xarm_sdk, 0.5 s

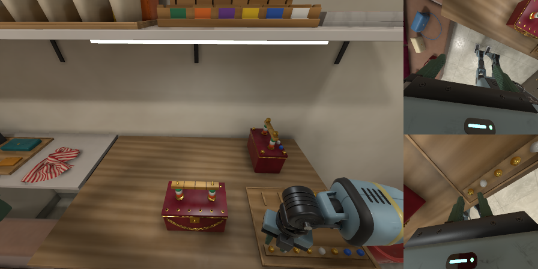R 311 -255 852, -1 0 -100, -54 -84 0, 32. L 289 301 1205, 0 0 -100, 0 -100 0, 110. Base. Head -7 37. Camera 152 -10 1409, 79 -10 -60, -12 -99 0
right.set_servo_cartesian([311.2, -255.4, 852.4, -180.0, 0.4, -32.4])
right.set_gripper_position(245)
left.set_servo_cartesian([289.0, 301.1, 1205.4, 179.9, 0.0, -0.1])
left.set_gripper_position(850)
base.move(0.0, 0.0, 0.0)
head.move(-6.9, 37.2)

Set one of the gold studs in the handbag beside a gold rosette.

right.set_servo_cartesian([310.6, -254.9, 839.9, -180.0, 0.4, -30.9])
right.set_gripper_position(191)
left.set_servo_cartesian([289.1, 301.1, 1205.3, 179.9, 0.0, -0.1])
head.move(-7.0, 37.2)
